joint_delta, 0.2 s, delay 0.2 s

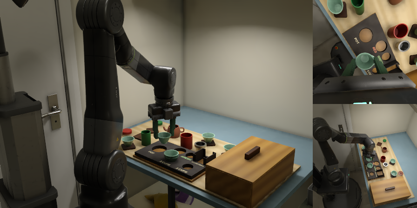R joints -29 14 107 3 56 -47, 391 120 129, 1 6 -100, 96 -27 0, 55. Torso joints 397. Base. Camera -339 -805 641, 57 76 -32, 79 -61 -3

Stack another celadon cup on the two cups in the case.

R554518520497465453494 B500500500
